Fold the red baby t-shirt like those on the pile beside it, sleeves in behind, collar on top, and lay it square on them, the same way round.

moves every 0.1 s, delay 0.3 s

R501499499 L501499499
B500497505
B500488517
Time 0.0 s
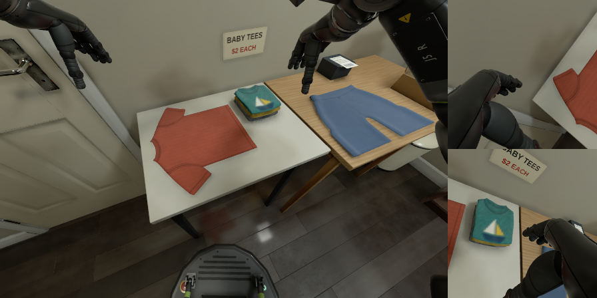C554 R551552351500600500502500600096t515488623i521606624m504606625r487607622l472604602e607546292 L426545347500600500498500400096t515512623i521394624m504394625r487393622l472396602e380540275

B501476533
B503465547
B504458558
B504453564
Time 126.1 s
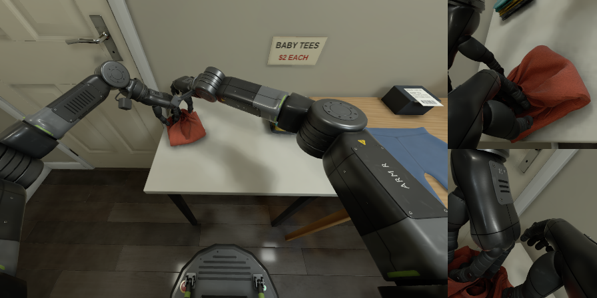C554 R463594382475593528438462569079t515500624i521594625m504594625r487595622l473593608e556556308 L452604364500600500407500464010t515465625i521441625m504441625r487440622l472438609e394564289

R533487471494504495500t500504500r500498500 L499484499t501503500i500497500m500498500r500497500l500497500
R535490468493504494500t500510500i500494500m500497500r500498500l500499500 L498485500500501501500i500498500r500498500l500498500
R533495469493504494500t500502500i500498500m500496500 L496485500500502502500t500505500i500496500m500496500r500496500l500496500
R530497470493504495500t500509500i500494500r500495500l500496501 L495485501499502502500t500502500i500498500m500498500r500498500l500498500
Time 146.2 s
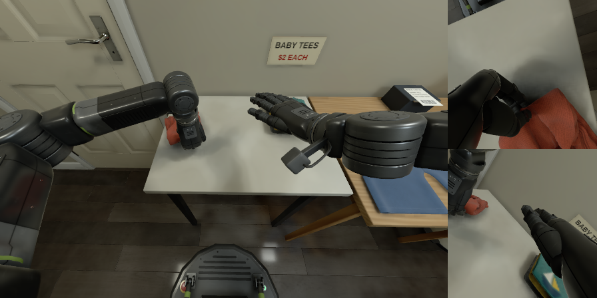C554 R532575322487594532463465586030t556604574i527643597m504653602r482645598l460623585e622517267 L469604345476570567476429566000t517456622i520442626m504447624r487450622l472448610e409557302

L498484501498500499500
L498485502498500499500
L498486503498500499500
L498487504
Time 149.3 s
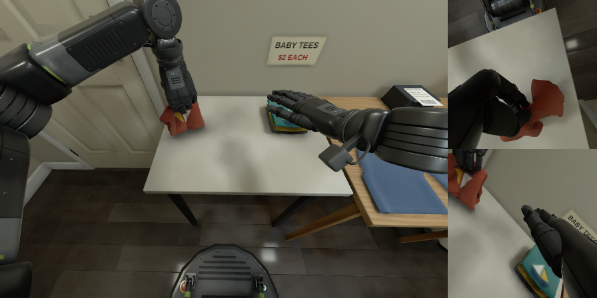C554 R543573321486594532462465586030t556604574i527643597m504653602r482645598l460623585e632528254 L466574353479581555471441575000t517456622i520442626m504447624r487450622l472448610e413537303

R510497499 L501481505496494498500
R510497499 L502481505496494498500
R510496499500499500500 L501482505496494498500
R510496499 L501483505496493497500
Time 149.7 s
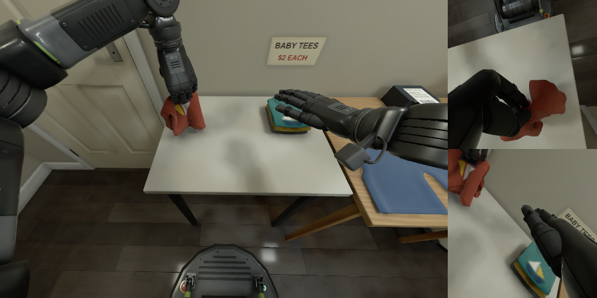C554 R548573321485594532461465585030t556604574i527643597m504653602r482645598l460623585e635532249 L467567355477584549464446576000t517456622i520442626m504447624r487450622l472448610e417531303

R510497499 L502484506496493497500
R510497499 L502486506496491497500
R510496498 L502489505497489497500
R510496499500499499500 L502490505498487496500
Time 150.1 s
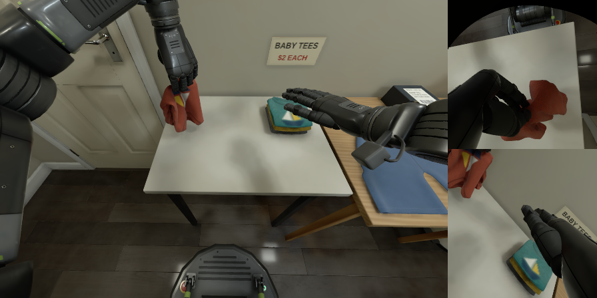C554 R553572321485594531460465585030t556604574i527643597m504653602r482645598l460623585e637536244 L468560358476588541455453575000t517456622i520442626m504447624r487450622l472448610e423528305

R510497499 L504490505498486496500
R509497499 L505490504498485496500
R510497499 L506491504498485496500
R509497499500499500500 L507492503498485495500
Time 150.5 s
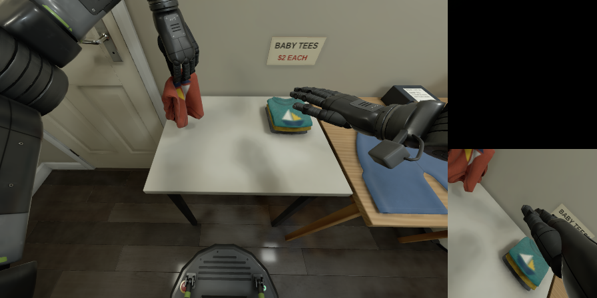C554 R557571321485594531460465585030t556604574i527643597m504653602r482645598l460623585e638540239 L469555360475591532441459570000t516456622i520441626m504447624r487450622l472448610e429526306

R508497499 L508492503498485495500
R508497499 L508492503497485496500
R508497499 L508493503497485496500
R508497499 L509494503498484495500
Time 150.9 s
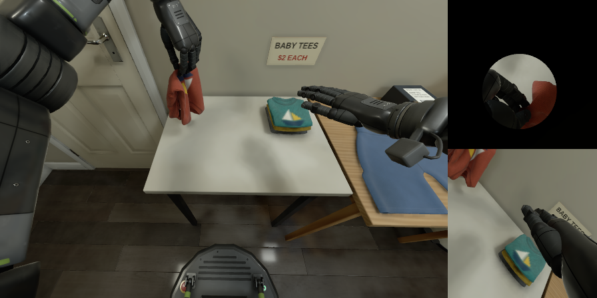C554 R562570321485594531459466584030t556604574i527643597m504653602r482645598l460623585e639543235 L472552362474594523424466556000t516456622i520441626m504446624r487450622l472448610e433525306

R508497499 L509493503498484495500
R507497499500499500500 L509494503498484495500
R506497499 L509494503498484495500
R506497499 L509495503498484495500
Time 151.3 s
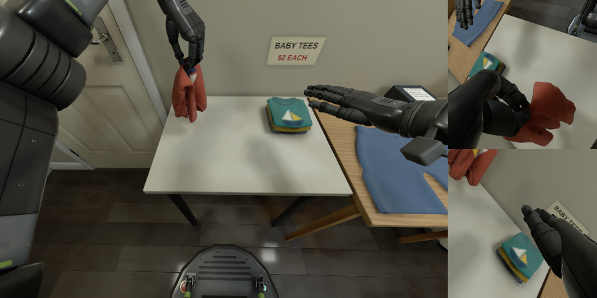C554 R565569321485594531459466584030t556604574i527643597m504653602r482645598l460623585e639546232 L476549363476596513412473538000t516456622i520441626m504446624r487450622l472448610e436524306

R506497499 L509495503498484496500
R505498498 L509495503499484496500
R504498499 L509495504501484496500e491497497
R504498499 L509496504502484496500e489498498
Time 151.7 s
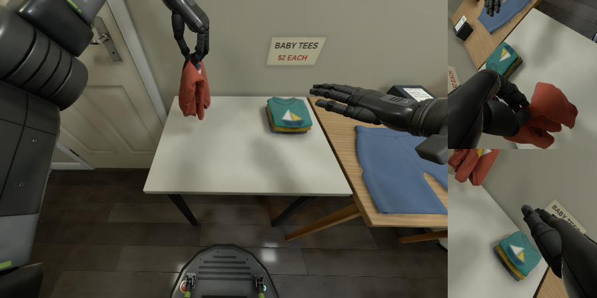C554 R569569321484594531458466584030t556604574i527643597m504653602r482645598l460623585e639548230 L481547365481598504403481517000t516455622i520441626m504446624r487450622l472448610e437524306

R503497499 L509495503502484496500
L509496503502484495500
R500498499 L510495504502483495500
L509497504501484496500
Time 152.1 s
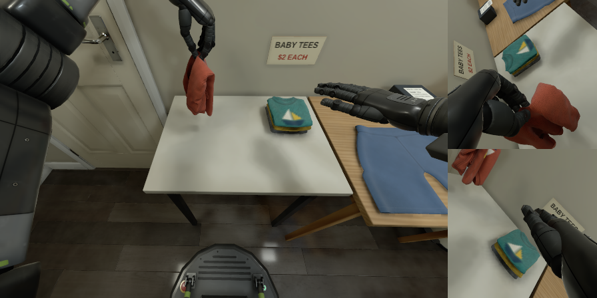C554 R571568321484594531458466584030t556604574i527643597m504653602r482645598l460623585e639550229 L485545366486599500401486493000t515455622i520441626m504446624r487450622l472448610e434523306

L510497503501484496500
L510497503502484496500
L510496503502485496500
L510496504502485496500
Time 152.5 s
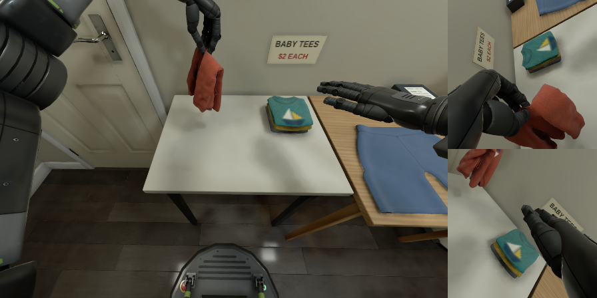C554 R572567320484594531458466584030t556604574i527643597m504653602r482645598l460623585e640550228 L490544368492600500405493469000t515455622i520442626m504446624r487450622l472448610e430523305

L509497504502485496500
L509497503501485496500e498494497
L508497503501485497500
L508497503502486498500
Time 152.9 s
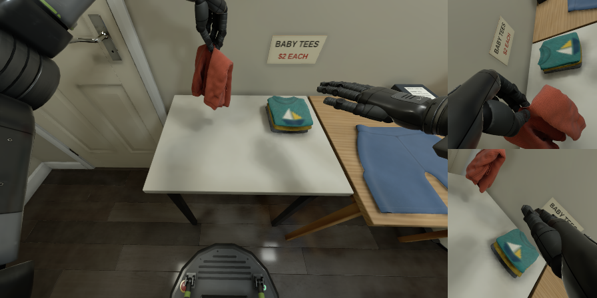C554 R572567320484594531458466584030t556604574i527643597m504653602r482645598l460623585e639550228 L495543370498600501415498448000t515455622i520442626m504445624r487450622l472448610e428523304

L509499503503486498500
L508498503503486498500
L508497502502487498500
L508497502502487499500
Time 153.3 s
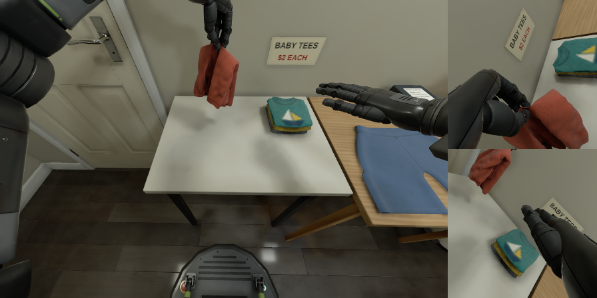C554 R572568321484594531458466584030t556604574i527643597m504653602r482645598l460623585e640550228 L500543373502600502428503431000t515455622i520442626m504445624r487450622l472448610e428521304

L508498502502488499500
L507498502502488499500
L506498502503488499500
L506498502503489500500
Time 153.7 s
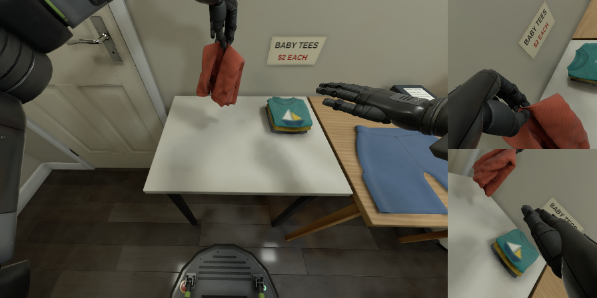C554 R572568321484594531458466584030t556604574i527643597m504653602r482645598l460623585e640550228 L504542374503600506444507418000t515455622i520442626m504445624r487450622l472448610e430518303

L506498502502489500500e513491498
L507498502502489499500
L506498502502490499500
L505498502502490499500
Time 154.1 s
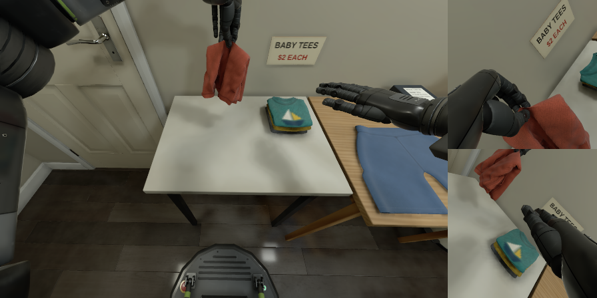C554 R572568321484594531458466584030t556604574i527643597m504653602r482645598l460623585e639550228 L507542376503599510458510410000t515455622i520442626m504445624r487450622l472448610e433516303

L505497502502490499500
L505498501501491500500
L505499501501492500500
L504499501502492499500
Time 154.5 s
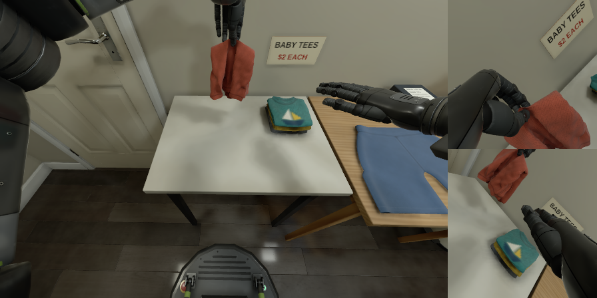C554 R572568321484594531458466584030t556604574i527643597m504653602r482645598l460623585e639550228 L510542377503599513473513405000t514455622i520442626m504445625r487450622l472448610e438513302

L503499501502493499500
L503498501501493500500
L503498501501493500500
L503499500501494499500
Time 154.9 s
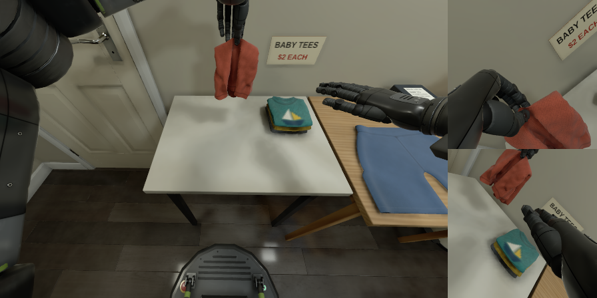C554 R572568321484594531458466584030t556604574i527643597m504653602r482645598l460623585e639550228 L512542378501599515486515402000t514455622i520442626m504445625r487450622l472448610e443512302

L503499500501495499500
L501498500501497500500
hold
hold
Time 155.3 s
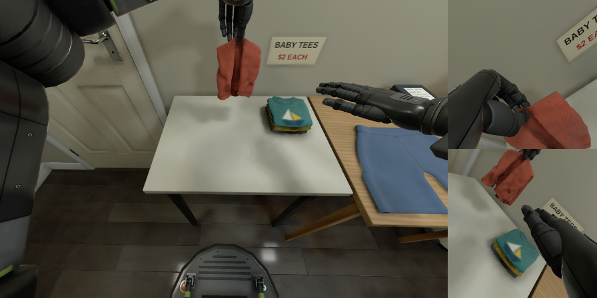C554 R572568321484594531458466584030t556604574i527643597m504653602r482645598l460623585e639550228 L514542379501599517495517402000t514455622i520442626m504445625r487450622l472448610e448511302

hold
hold
hold
R497499500
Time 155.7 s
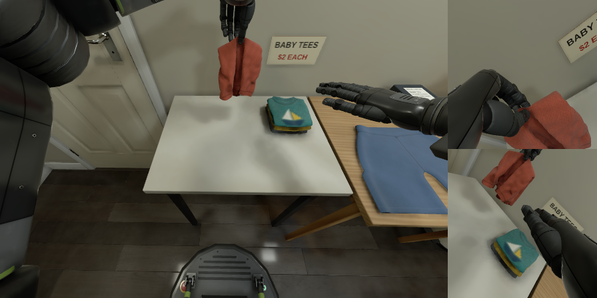C554 R572568321484594531458466584030t556604574i527643597m504653602r482645598l460623585e639550228 L515541380500598517498517402000t514455622i520442626m504445625r487450622l472448610e449511301

hold
hold
hold
hold
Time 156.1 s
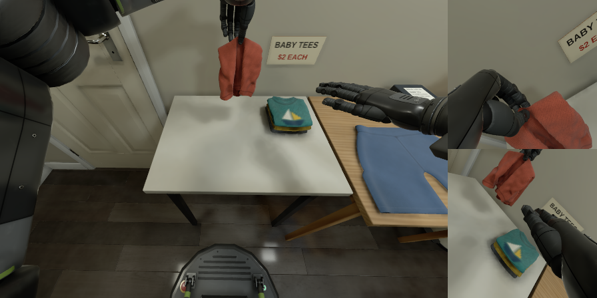C554 R571568321484594531458466584030t556604574i527643597m504653602r482645598l460623585e639550229 L515541380500598517498517402000t514455622i520442626m504445625r487450622l472448610e449511301

hold
hold
hold
hold
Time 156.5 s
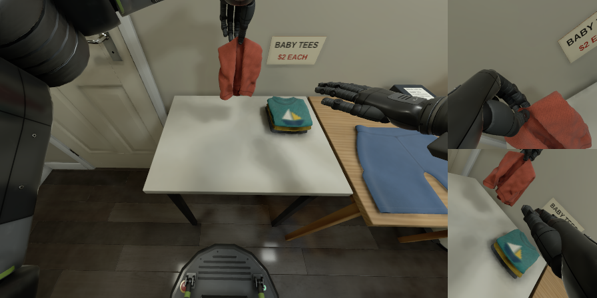C554 R571568321484594531458466584030t556604574i527643597m504653602r482645598l460623585e639549229 L515541380500598517498517402000t514455622i520442626m504445625r487450622l472448610e449511301

hold
hold
hold
hold
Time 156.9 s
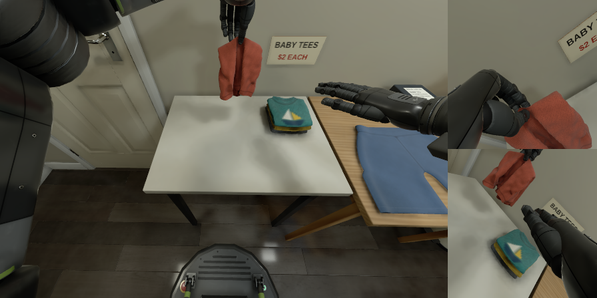C554 R571568321484594531458466584030t556604574i527643597m504653602r482645598l460623585e639549229 L515541380500598517498517402000t514455622i520442626m504445625r487450622l472448610e449511301

hold
B501495500
B502485500
B503474500
B504463500
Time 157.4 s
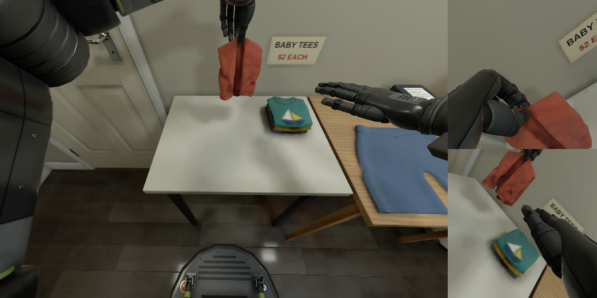C554 R571568321485594531458466584030t556604574i527643597m504653602r482645598l460623585e639549229 L515541380500598517498517402000t514455622i520442626m504445625r487450622l472448610e449511301

B505454500
B506449500
B506447500
B506447501
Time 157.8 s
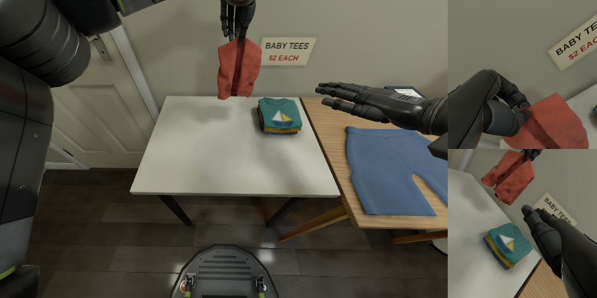C554 R572568321485594531458466584030t556604574i527643597m504653602r482645598l460623585e638549229 L515541380501598517498517402000t514455622i520442626m504445625r487450622l472448610e448511301

B506449501
B505456500
B504464500
B503474500
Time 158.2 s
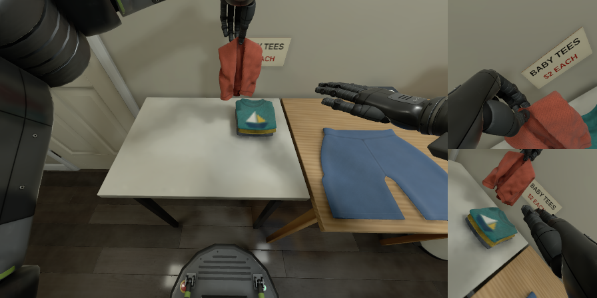C554 R571568321484594531458466584030t556604574i527643597m504653602r482645598l460623585e636550228 L515541379500598517498517402000t514455622i520442626m504445625r487450622l472448610e446511301

B502487500
hold
hold
hold
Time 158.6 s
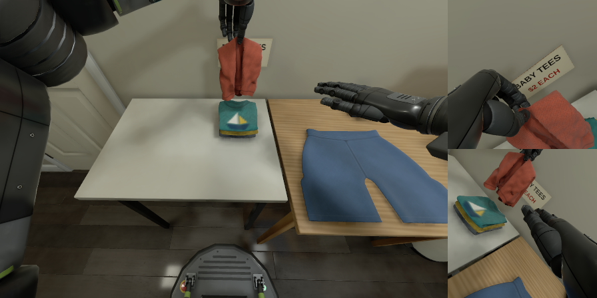C554 R570568321484594531458466584030t556604574i527643597m504653602r482645598l460623585e637549229 L514541379500598517498517402000t514455622i520442626m504445625r487450622l472448610e446511301

hold
hold
hold
hold
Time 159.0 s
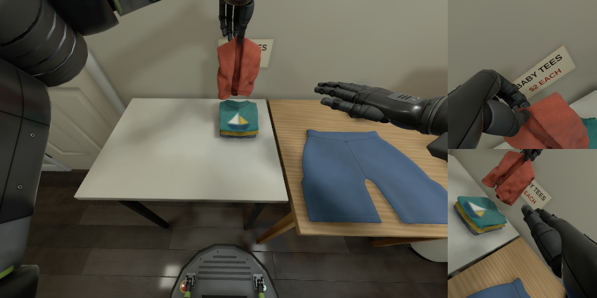C554 R571568321485594531458466584030t556604574i527643597m504653602r482645598l460623585e640549229 L514541380500598517498517402000t514455622i520442626m504445625r487450622l472448610e449511301

hold
hold
hold
hold
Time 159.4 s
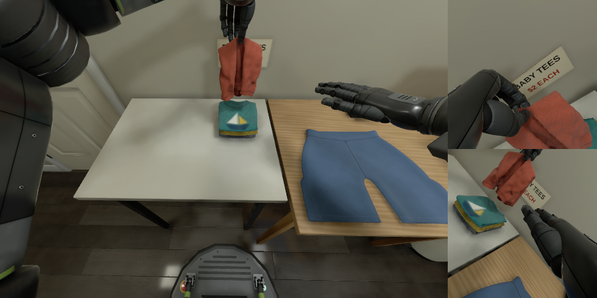C554 R571568321484594531458466584030t556604574i527643597m504653602r482645598l460623585e639549229 L514541380500598517498517402000t514455622i520442626m504445625r487450622l472448610e449511301

hold
hold
hold
hold
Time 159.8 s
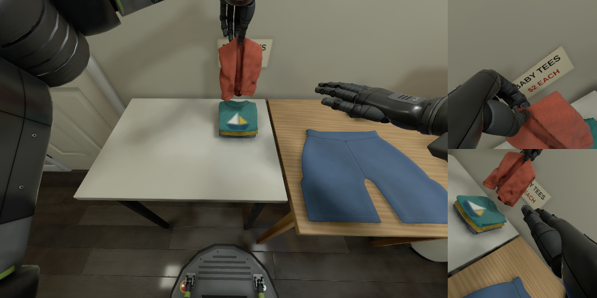C554 R571568321484594531458466584030t556604574i527643597m504653602r482645598l460623585e639549229 L515541380500598517498517402000t514455622i520442626m504445625r487450622l472448610e449511301

hold
hold
hold
hold
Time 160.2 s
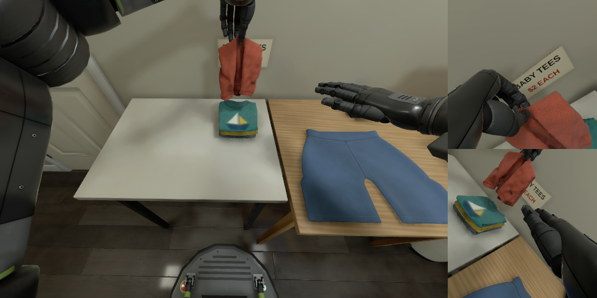C554 R571568321484594531458466584030t556604574i527643597m504653602r482645598l460623585e639549229 L515541380500598517498517402000t514455622i520442626m504445625r487450622l472448610e449511301

hold
hold
hold
hold
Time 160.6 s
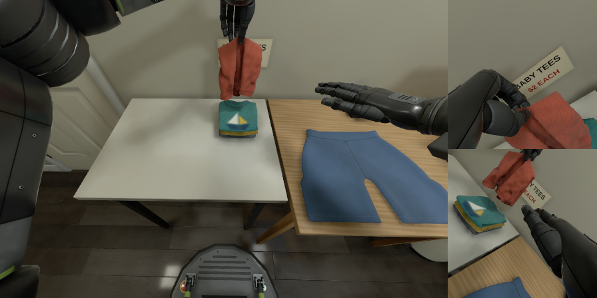C554 R571568321484594531458466584030t556604574i527643597m504653602r482645598l460623585e639549229 L515541380500598517498517402000t514455622i520442626m504445625r487450622l472448610e449511301

hold
hold
hold
hold
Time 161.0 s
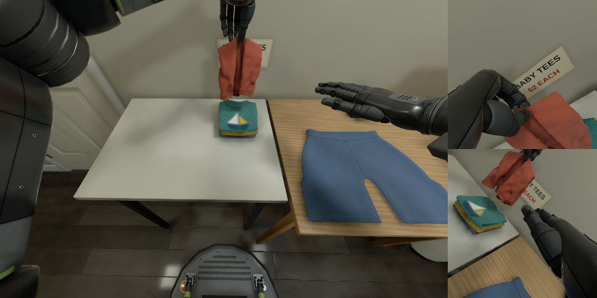C554 R571568321484594531458466584030t556604574i527643597m504653602r482645598l460623585e639549229 L515541380500598517498517402000t514455622i520442626m504445625r487450622l472448610e449511301

hold
hold
hold
hold
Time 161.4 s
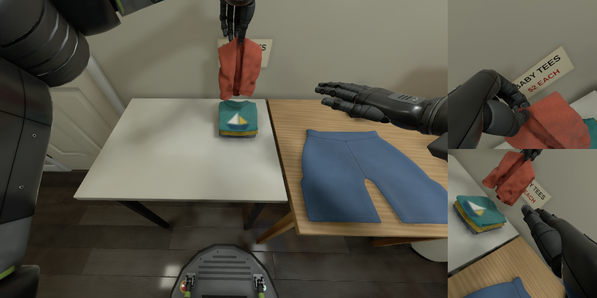C554 R571568321484594531458466584030t556604574i527643597m504653602r482645598l460623585e639549229 L515541380500598517498517402000t514455622i520442626m504445625r487450622l472448610e449511301

hold
hold
hold
hold
hold
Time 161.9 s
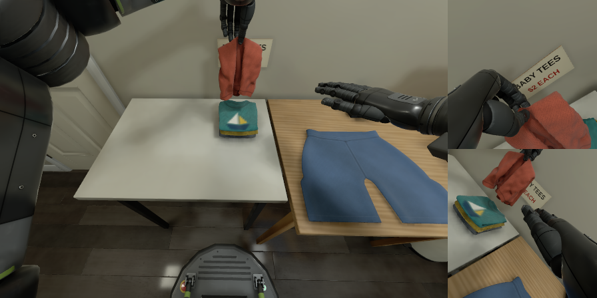C554 R571568321484594531458466584030t556604574i527643597m504653602r482645598l460623585e639549229 L515541380500598517498517402000t514455622i520442626m504445625r487450622l472448610e449511301

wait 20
L499499502501500500500
L499499505502500500500
L499500507503501500500
L500500507503501500500
L499500509503500499500
L500501510504500499500
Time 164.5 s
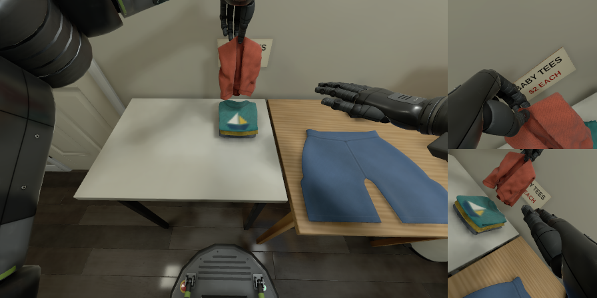C554 R571568321484594531458466584030t556604574i527643597m504653602r482645598l460623585e639549229 L515541381500598519498519402000t514455622i520442626m504445625r487450622l472448610e450512302

L499502511505501500500
L499502511505501500500
L499503511505501499500
L500504511505501499500
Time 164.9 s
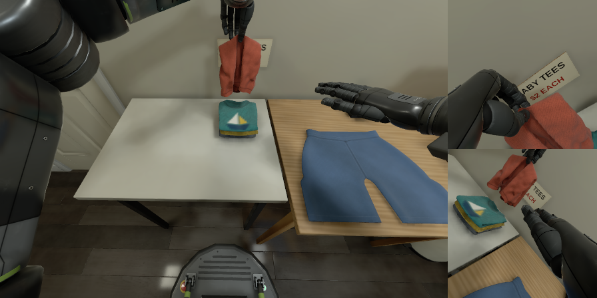C554 R571568321484594531458466584030t556604574i527643597m504653602r482645598l460623585e639549229 L515542386501597524497524403000t514455622i520442626m504445625r487450622l472448610e450513302

L500505511505501500500
L500504511506501500500t506468481
L500505510506501499500
L499507510505501499500
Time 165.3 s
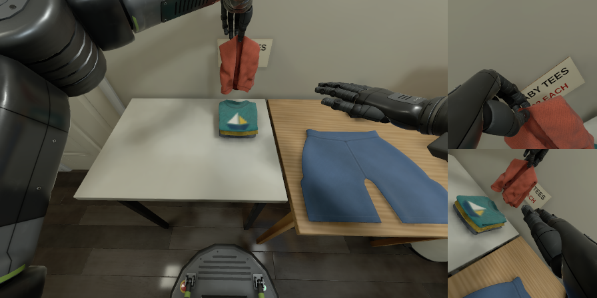C554 R571568321484594531458466584030t556604574i527643597m504653602r482645598l460623585e639549229 L515544392502595531495531405000t514455622i520442626m504445625r487450622l472448610e451516304

L499508509505501500500
L499508509505501500500e503505503
L500509508505501499500e502505502
L499509507505500499500
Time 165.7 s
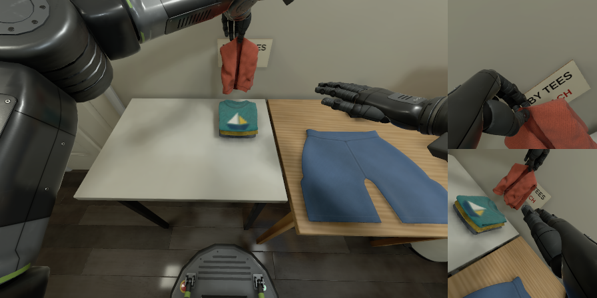C554 R571568321484594531458466584030t556604574i527643597m504653602r482645598l460623585e639549229 L516547397503592538494538408000t514454622i520442626m504444625r487450622l472448610e451519305

L499510506505500500500
L499509506504501500500
L499508505503501500500
L499508504503501499500
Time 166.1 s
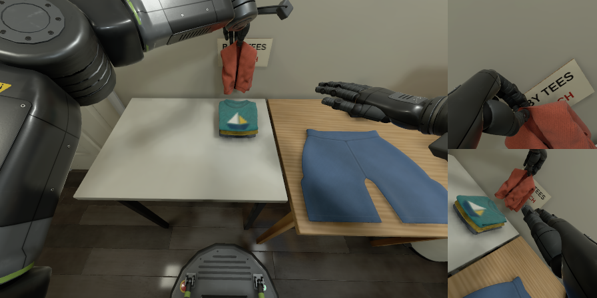C554 R571568321484594531458466584030t556604574i527643597m504653602r482645598l460623585e639549229 L516551401503590544494544411000t514454622i520442626m504444625r487450622l472448610e451521306

L499507502503501499500
L499505502
L499502501501500500500
hold
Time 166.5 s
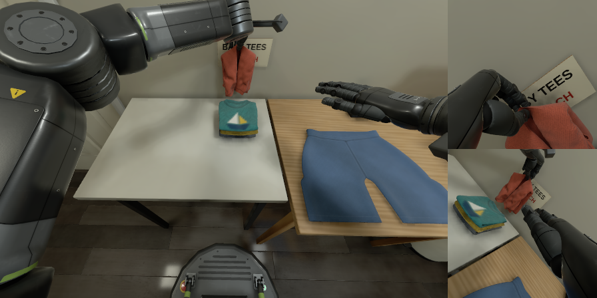C554 R571568321484594531458466584030t556604574i527643597m504653602r482645598l460623585e639549229 L516556403504587548492549413000t514454622i520442626m504444625r487450622l472448610e451524307

hold
hold
hold
hold
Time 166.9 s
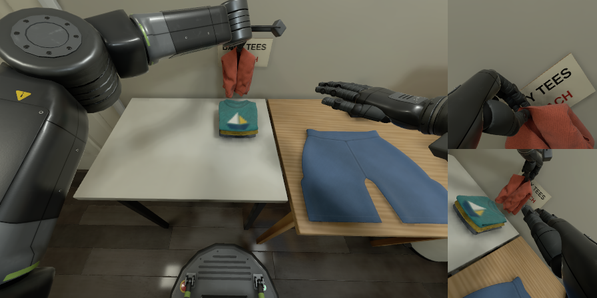C554 R571568321484594531458466584030t556604574i527643597m504653602r482645598l460623585e639549229 L516557404505587549492550414000t514454622i520442626m504444625r487450622l472448610e451525307

L498498499
hold
hold
hold
L499500500
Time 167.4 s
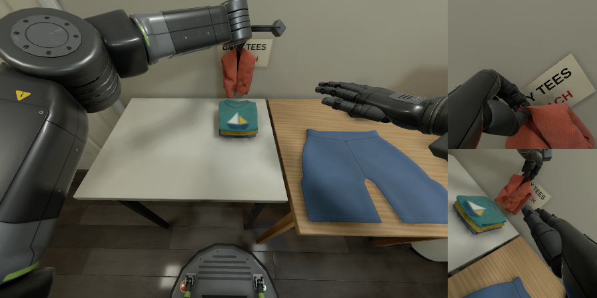C554 R571568321484594531458466584030t556604574i527643597m504653602r482645598l460623585e639549229 L516557404505587549492550414000t514454622i520442626m504444625r487450622l472448610e451525307

L499502502
L499504503
L500505502499500500500
L500506501498500500500
L500507500498500500500
L499509498497500500500
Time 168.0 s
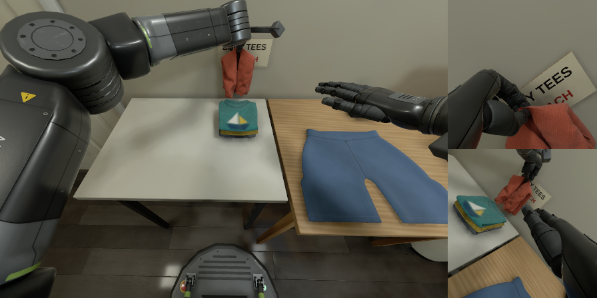C554 R571568321484594531458466584030t556604574i527643597m504653602r482645598l460623585e639549229 L516558405505587549492550414000t514454622i520442626m504444625r487450622l472448610e451526307

L499509497496500500500
L498507497496500500500
L499505496495500501500
L499503493494500501500
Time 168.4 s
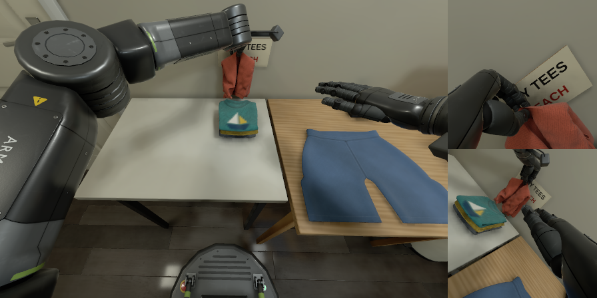C554 R571568321484594531458466584030t556604574i527643597m504653602r482645598l460623585e639549229 L516562405504589546492546412000t514454622i520442626m504444625r487450622l472448610e453528308

L499501490493500501500e503496498
L499500487493500500500e501494499
L499499485492500500500
L499500484492500501500
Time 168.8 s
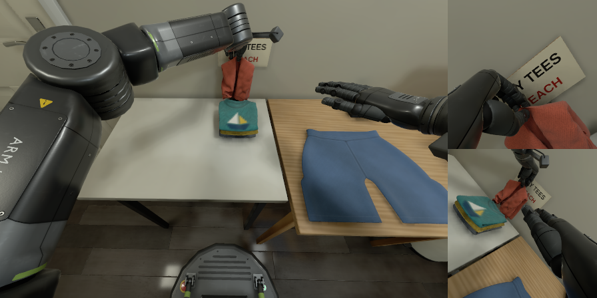C554 R571568321484594531458466584030t556604574i527643597m504653602r482645598l460623585e639549229 L516565404503592539492539408000t514454622i520442626m504444625r487450622l472448610e454529308

L499499485493500501500
L499500485495500500500
L498500485497500500500
L499500485497500500500
